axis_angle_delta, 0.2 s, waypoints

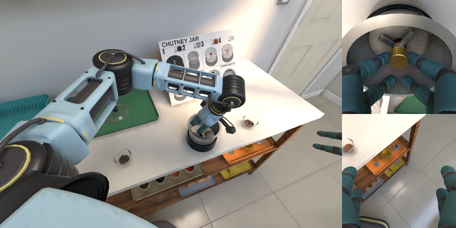R 538 -252 190, 63 11 -77, 17 -99 0, 112, tips 19 -66 131, 19 66 131, -19 66 131, -19 -66 131. L 486 136 80, 10 29 -95, -95 30 -1, 19, tips 19 17 131, 19 -18 131, -19 -11 129, -19 11 129. Base. Head 32 48. Camera 120 41 546, 56 36 -74, 54 -84 0

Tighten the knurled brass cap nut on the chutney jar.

right position: 0.0 0.0 0.0; rotation: -0.88 -0.46 -0.13 0.1; thumb: 0.0 0.0 0.0; index: 0.0 0.0 0.0; middle: 0.0 0.0 0.0; ring: 0.0 0.0 0.0
left position: 0.4 -0.2 0.0; rotation: 0.00 0.01 -1.00 14.4; gripper: 0.4; thumb: 0.0 -0.4 -0.1; index: 0.0 0.7 -0.2; middle: 0.0 -0.1 0.1; ring: 0.0 0.1 0.1
base: 0.0 0.0 0.0
head: -0.1 -0.1
